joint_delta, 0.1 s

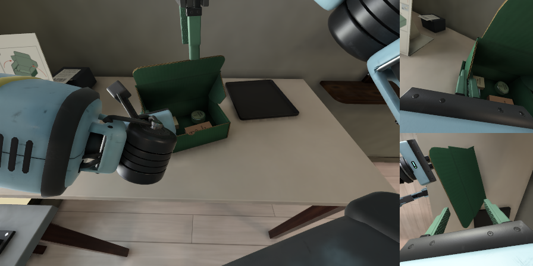R joints 148 16 -81 64 103 -112 -34, 590 -110 274, 1 0 -100, 100 -6 1, 80. L joints 151 10 -117 119 41 -88 124, 568 24 123, 90 6 -42, 7 -100 2, 2. Torso joints 257. Base. Head -17 48. Camera 234 -23 395, 64 -20 -74, -29 -96 0

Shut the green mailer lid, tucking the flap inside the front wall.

R491504461539519546491500 L499499500499501500501498 B500500500 E500499
